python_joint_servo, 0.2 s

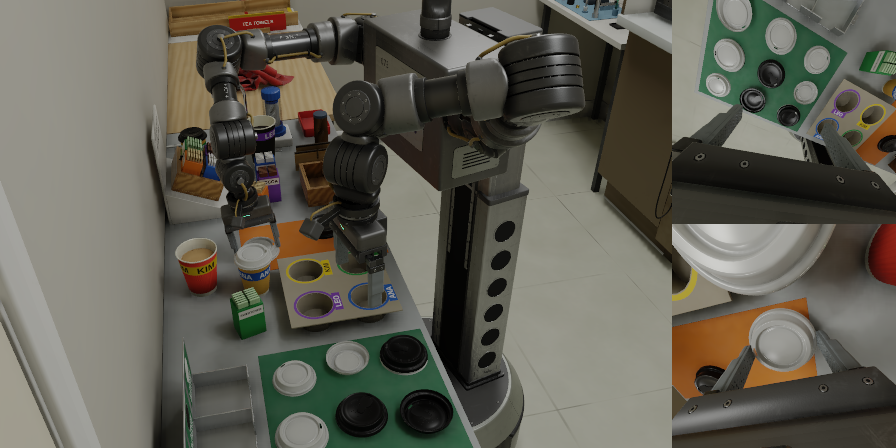R joints 97 6 -120 95 -59 12 -78, 470 -61 38, -13 3 -99, 97 -22 -13, 86. L joints -30 131 33 117 -68 29 145, 434 416 282, 0 0 -100, 0 -100 0, 110. Torso joints 719. Base. Camera 782 1157 955, -32 -76 -57, -91 41 -3
right.servo_j([1.687, 0.098, -2.086, 1.662, -1.035, 0.203, -1.365])
right.gripper.move(0.086)
left.servo_j([-0.524, 2.294, 0.575, 2.046, -1.195, 0.498, 2.534])
left.gripper.move(0.110)
torso.move(0.719)
base.move(0.000, 0.000, 0.000)

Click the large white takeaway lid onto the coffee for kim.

right.servo_j([1.723, 0.099, -2.089, 1.681, -1.029, 0.229, -1.347])
right.gripper.move(0.083)
left.servo_j([-0.523, 2.295, 0.575, 2.045, -1.196, 0.500, 2.533])
torso.move(0.718)
